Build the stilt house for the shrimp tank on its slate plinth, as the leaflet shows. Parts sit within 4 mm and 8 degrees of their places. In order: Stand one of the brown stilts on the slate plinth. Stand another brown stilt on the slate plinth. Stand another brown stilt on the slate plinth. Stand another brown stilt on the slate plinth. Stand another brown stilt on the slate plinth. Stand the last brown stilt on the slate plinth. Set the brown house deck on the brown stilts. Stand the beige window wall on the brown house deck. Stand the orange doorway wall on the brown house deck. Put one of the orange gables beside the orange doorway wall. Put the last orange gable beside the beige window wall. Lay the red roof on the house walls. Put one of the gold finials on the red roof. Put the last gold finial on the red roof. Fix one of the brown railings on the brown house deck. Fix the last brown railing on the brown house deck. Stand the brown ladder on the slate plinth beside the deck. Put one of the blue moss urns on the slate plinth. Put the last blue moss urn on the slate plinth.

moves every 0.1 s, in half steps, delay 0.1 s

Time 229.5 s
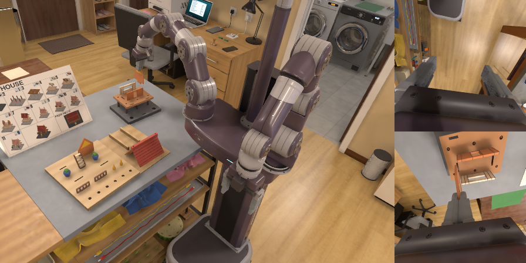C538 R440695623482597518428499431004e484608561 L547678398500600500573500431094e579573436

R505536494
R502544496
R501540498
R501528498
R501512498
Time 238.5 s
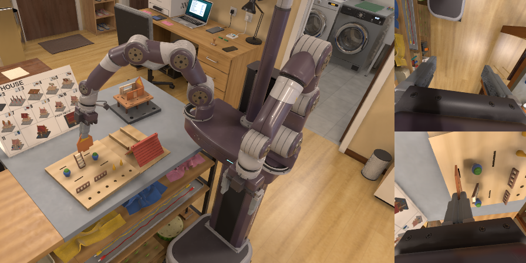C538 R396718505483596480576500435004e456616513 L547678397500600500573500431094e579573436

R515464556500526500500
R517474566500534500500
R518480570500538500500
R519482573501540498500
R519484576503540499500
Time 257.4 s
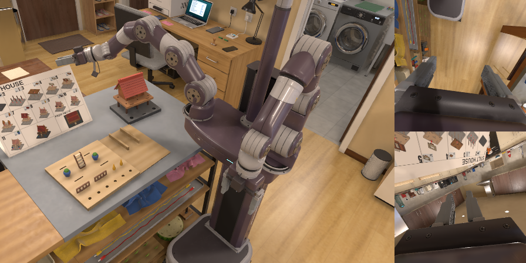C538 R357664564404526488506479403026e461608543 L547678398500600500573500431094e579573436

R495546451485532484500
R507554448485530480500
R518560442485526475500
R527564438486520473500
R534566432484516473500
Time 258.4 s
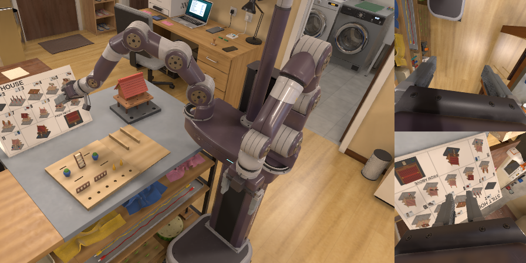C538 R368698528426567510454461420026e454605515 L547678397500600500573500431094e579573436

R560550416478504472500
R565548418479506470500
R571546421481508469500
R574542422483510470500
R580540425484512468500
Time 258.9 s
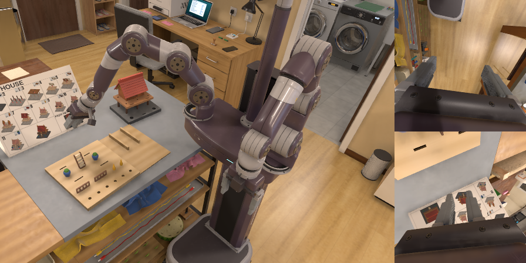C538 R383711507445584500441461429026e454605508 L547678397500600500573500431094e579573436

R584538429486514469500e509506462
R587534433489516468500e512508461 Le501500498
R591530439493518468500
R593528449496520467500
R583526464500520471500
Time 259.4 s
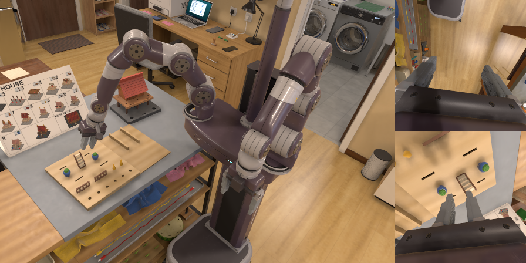C538 R406721489472596495422474443026e457606497 L547678397500600500573500431094e579573436

R562516481507516481500
R546510495510514489500
R543508498511512492500
R546510502517514492500
R549514510523518493500
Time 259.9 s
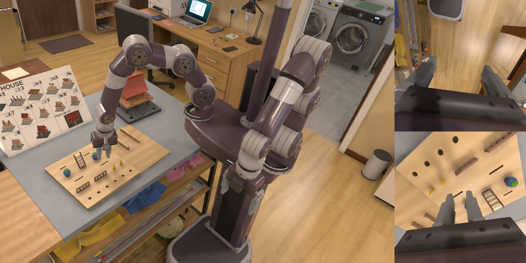C538 R422727483488599503411491455026e459607490 L547678397500600500573500431094e579573436

R539520512521516497500
R524526509515512501500
R513524506
R505512503
R502500501500500500500
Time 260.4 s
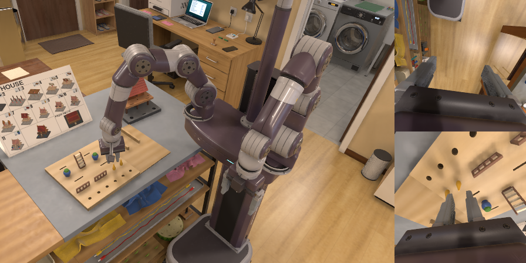C538 R431733485492598520406500465026e461613484 L547678397500600500573500431094e579573436

R502498501
hold
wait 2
R503498504
R502498505
hold
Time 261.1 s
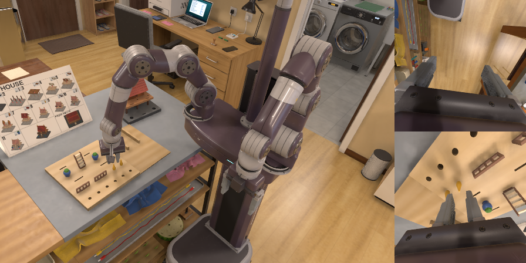C538 R431733485492598520406500465026e461613484 L547678397500600500573500431094e579573436

R502498501
hold
R503500499
R504508497
R504520495498498499500
R502534496
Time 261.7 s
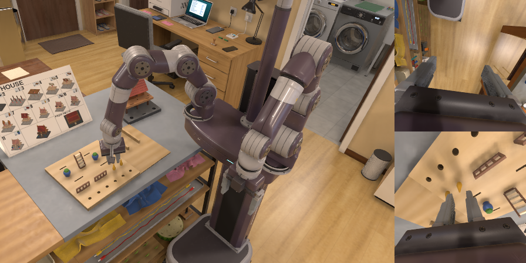C538 R431735485493598519406500465026e460615484 L547678397500600500573500431094e579573436

R503542499
R502536501
R502522501
R502508501
hold
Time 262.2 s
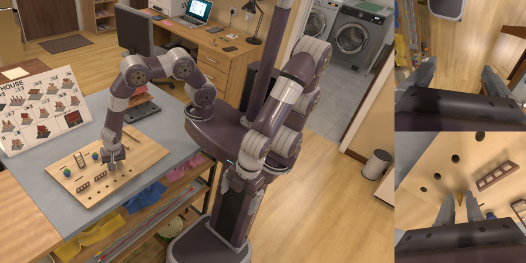C538 R431744485493598519406500465026e458622483 L547678397500600500573500431094e579573436

hold
hold
R502498501500500500474
hold
hold
hold
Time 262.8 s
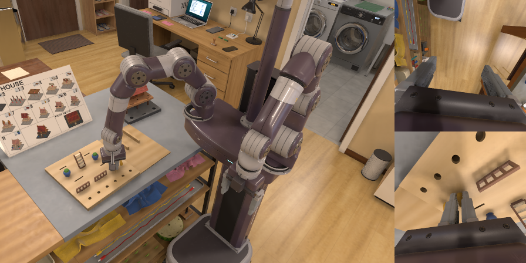C538 R431744485493598519406500465012e458622483 L547678397500600500573500431094e579573436

hold
R502492501
R502484501502500501500
R502476501
R503472499
R502468501
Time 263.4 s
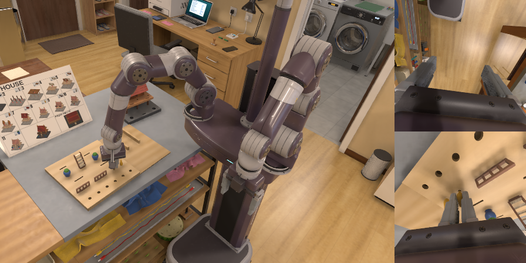C538 R431740484492598520406500465012e459620483 L547678397500600500573500431094e579573436

R502462505
R504456520
R505450540501502498500
R506450567
R509454588500502500500
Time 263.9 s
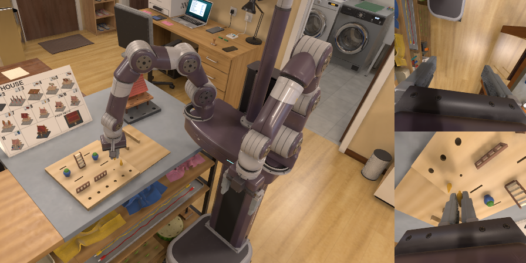C538 R432727493493598520406500465012e462607490 L547679397500600500573500431094e579573436

R510460600500502500500
R510464604503504499500
R508464604
R508464604502502501500
R509466602502502501500
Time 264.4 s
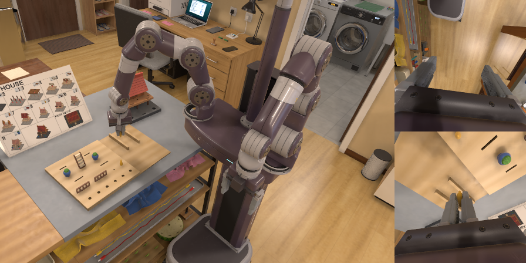C538 R434718518493598519406500467012e466600505 L547678397500600500573500431094e579573436

R510464604503504499500
R510466604
R510466604501502498500
R508466604
R508464604502504501500
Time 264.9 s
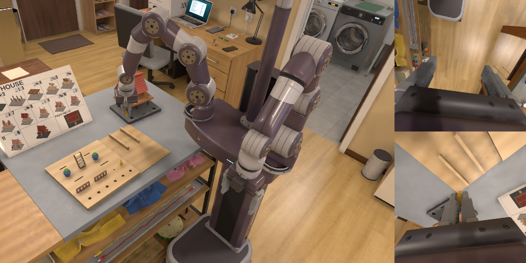C538 R436709546494598519405500469012e471593522 L547678398500600500573500431094e579573436

R508464604
R508464604503502499500
R508464604501502498500
R508466604501504498500
R508466604
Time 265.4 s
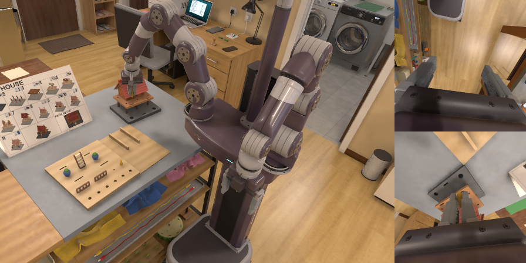C538 R439699577495598519404500472012e478590538 L547678398500600500573500431094e579573436

R510466604502502501500
R508466604502502501500
R508466604502504501500
R508466604
R509468606503502499500
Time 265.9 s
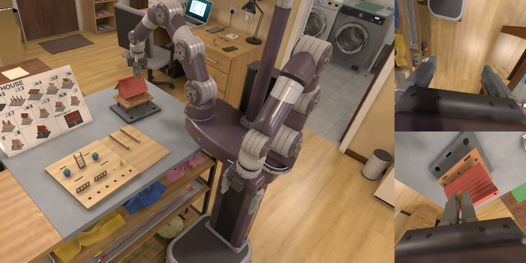C538 R441691602495598519403500474012e480593548 L547678398500600500573500431094e579573436

R508480604503502499500
R507496592
R506514558502502501500
R502526523
R499520502
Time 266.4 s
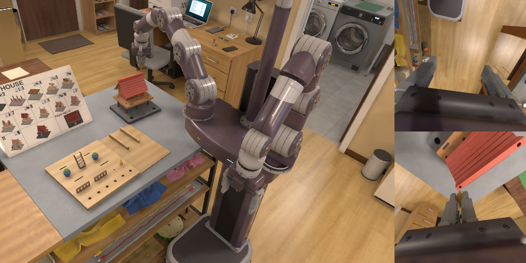C538 R443690624495598520403500476012e481602561 L547678398500600500573500431094e579573436

hold
hold
R501498498
hold
hold
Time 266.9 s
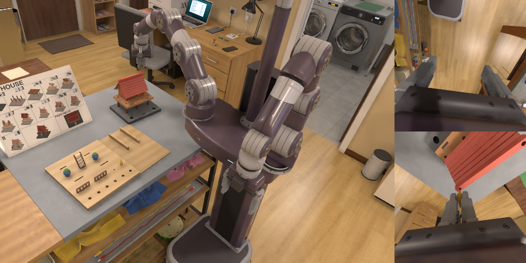C538 R443692624495598520403500476012e480604562 L547678398500600500573500431094e579573436

hold
R502498496
hold
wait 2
R501504498
R498508499501500503500
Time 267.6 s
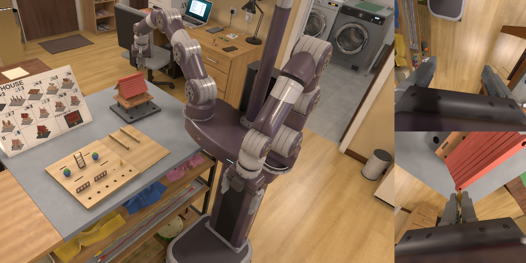C538 R443692624495598520403500476012e480604562 L547678398500600500573500431094e579573436

R498508499
R501506498
R503508499
R501508498
R501510498
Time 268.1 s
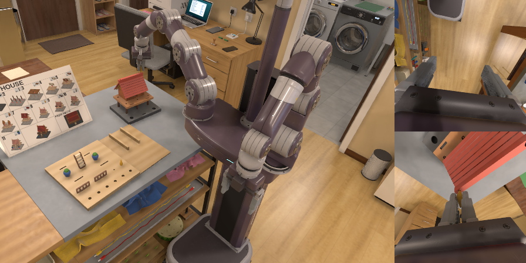C538 R442695625494598521403499476012e480605563 L547678398500600500573500431094e579573436

R501512498
R501508498
hold
hold
hold
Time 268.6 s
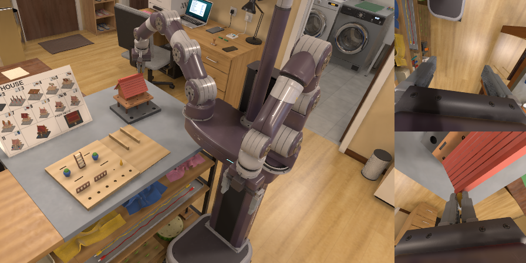C538 R442698625494598521403499476012e479606563 L547678398500600500573500431094e579573436

hold
R501498498500500500514
hold
hold
hold
R501496498
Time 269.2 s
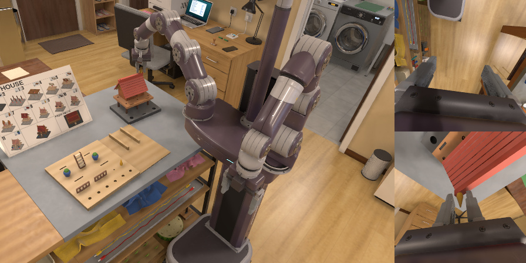C538 R442698625494598521403499476026e479606563 L547678398500600500573500431094e579573436

R501484498
R501470498
R501456498
R502448492
R501458465500504500500
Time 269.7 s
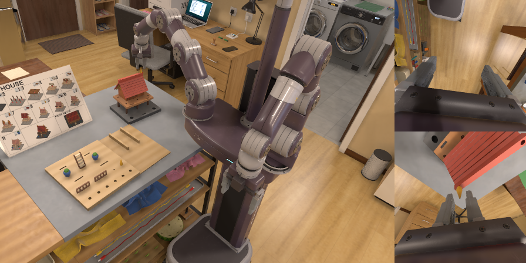C538 R442689624494598521403499476026e481602561 L547678398500600500573500431094e579573436

R500476436498508499500
R499498413498512499500
R499518400500514500500
R499530395500514500500
R499534395498516499500
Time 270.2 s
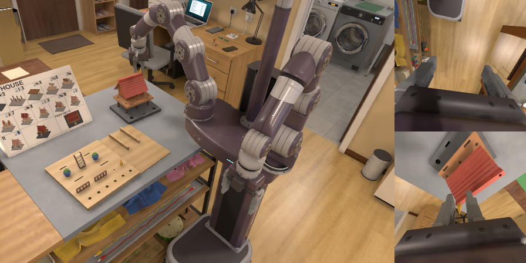C538 R442690602496598521401499487026e481592548 L547678398500600500573500431094e579573436

R499534395498516499500
R498534397498516499500
R499536395498516499500
R499536395500514500500e476494462 Le500502500
R499534395500514500500
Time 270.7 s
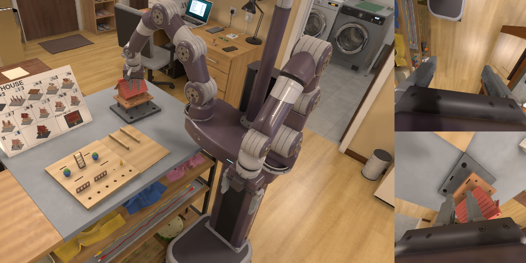C538 R441699577500598521400500500026e478590539 L547678398500600500573500431094e579573436

R499534395497516501500
R499536395497516501500
R500536398498514499500
R500534398500514500500
R500536398499516502500
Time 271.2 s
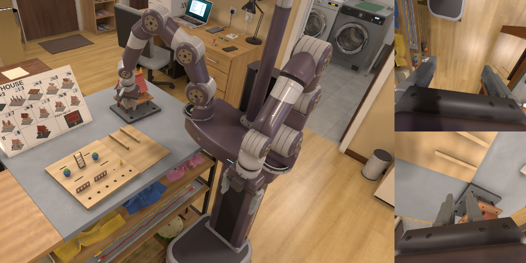C538 R440709549503598521401500514026e471592526 L547678398500600500573500431094e579573436

R498536397497516501500
R498536397497514501500
R500536398498514499500
R498536397498516499500
R498536397497516501500
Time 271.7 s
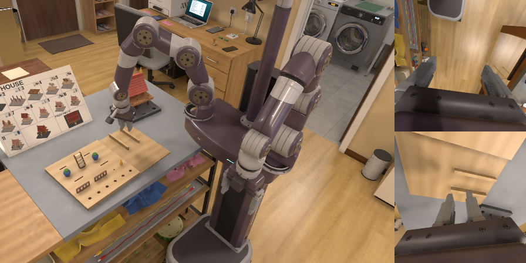C538 R439719521506598521404500528026e464598510 L547678398500600500573500431094e579573436

R500538398497516501500
R498542402497514501500
R497544412497514501500
R498540435
R500530462
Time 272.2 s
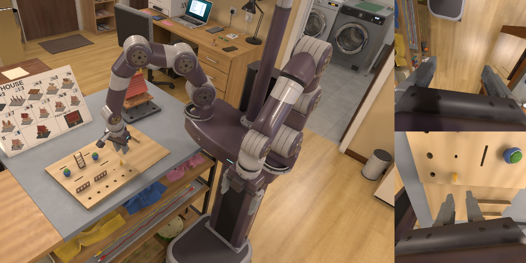C538 R438731494509598519409500541026e458610490 L547678397500600500573500431094e579573436

R501516483
hold
hold
hold
hold
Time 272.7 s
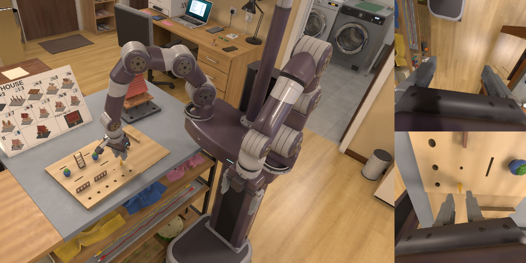C538 R438733492509598518409500541026e457612489 L547678397500600500573500431094e579573436

hold
hold
R503498504
hold
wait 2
R502510501
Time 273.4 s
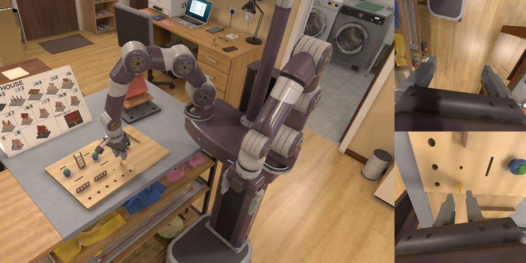C538 R438733492509598518409500541026e457612489 L547678397500600500573500431094e579573436

R502522501
R502534501499502502500
R500540500
R500534500e483528494 Le500502500
R502522501
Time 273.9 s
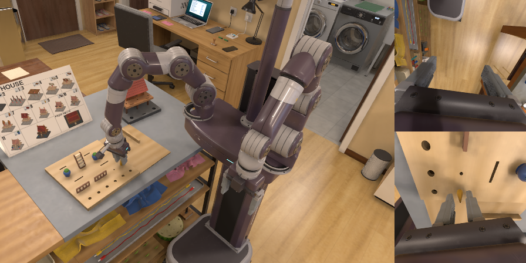C538 R438742492508598518409500542026e455618488 L547678397500600500573500431094e579573436

R502510501
R502500501
hold
hold
R502498501502500501474
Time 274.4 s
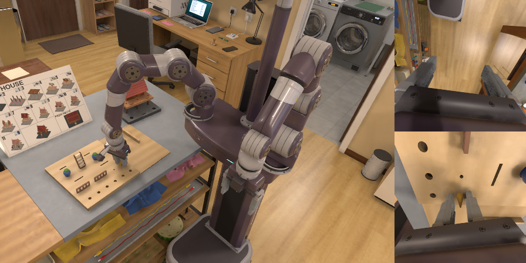C538 R438744492508598518409500542026e453621488 L547678397500600500573500431094e579573436

hold
hold
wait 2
R502492501
R502484501499500497500
R502476501
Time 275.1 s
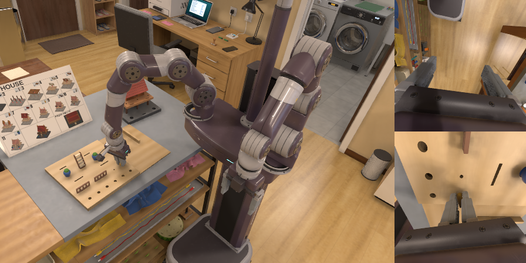C538 R438743492508598519409499542012e453620487 L547678397500600500573500431094e579573436

R502470501
R504466502
R503464504
R499456515501498498500
R495448533501496498500
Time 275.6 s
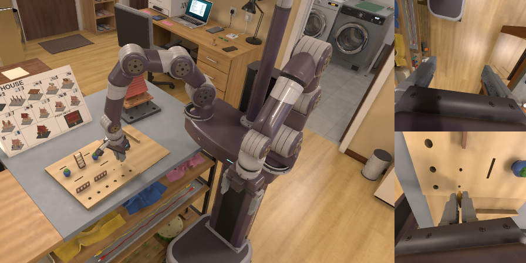C538 R438734493509598518409501542012e456612490 L547678397500600500573500431094e579573436

R491446562500490500500
R487448584502484501500
R486452595502482501500
R486456595503484499500
R485458597503484499500
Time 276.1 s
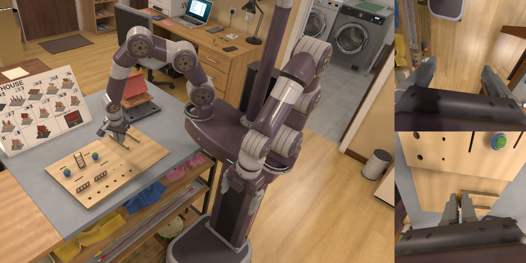C538 R435722510507598519405500532012e460602502 L547678397500600500573500431094e579573436

R482458598502482501500
R483458596500482500500
R485460597501482498500
R484460599503482499500
R483458596502484501500
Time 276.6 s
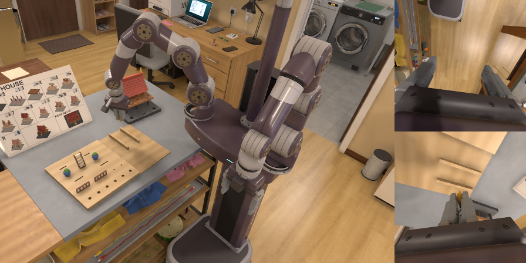C538 R430711536504598519401501516012e464596518 L547678398500600500573500431094e579573436

R483458596502484501500
R483458596502482501500
R483460596502482501500
R482460598503482499500
R482460598503482499500
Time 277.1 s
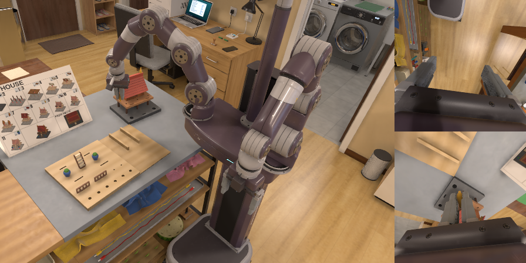C538 R425699565500598520400500498012e469593533 L547678398500600500573500431094e579573436

R482458598500482500500
R483460596500482500500
R483464596502482501500
R484476594502484501500
R486490586502486501500
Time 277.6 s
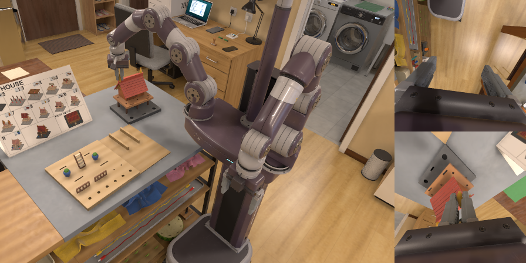C538 R420689592497598520402501482012e469599546 L547678398500600500573500431094e579573436

R490510553
R497524521
R499518502
hold
hold
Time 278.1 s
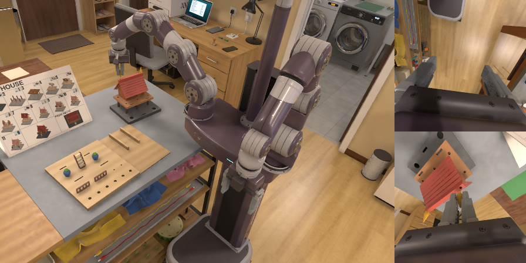C538 R419692602496598520403501477012e468604550 L547678398500600500573500431094e579573436

hold
hold
hold
hold
R502498496
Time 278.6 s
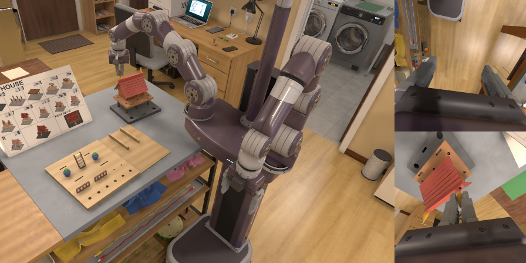C538 R419692602496598520403501477012e468604550 L547678398500600500573500431094e579573436

hold
hold
hold
R500504500499498502500
R500510500501498503500
R501510498501500503500
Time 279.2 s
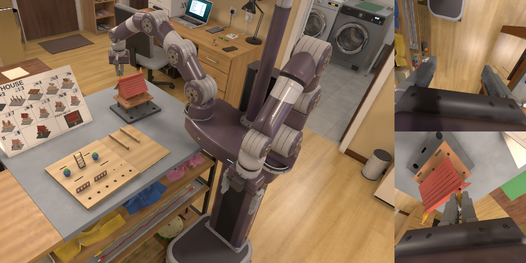C538 R418694602495598520403500476012e468604550 L547678398500600500573500431094e579573436

R501508498
R503508499
R503510499
R503512499
R501512498
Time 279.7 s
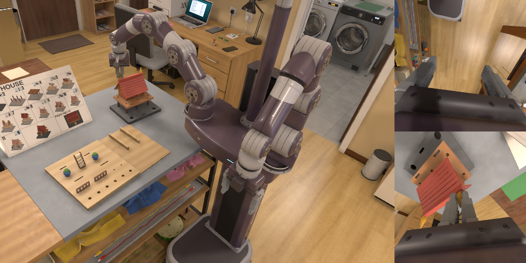C538 R418696602494598520403499476012e467605551 L547678398500600500573500431094e579573436

R501508498
hold
hold
R503498499500500500540
R503498499500500500540
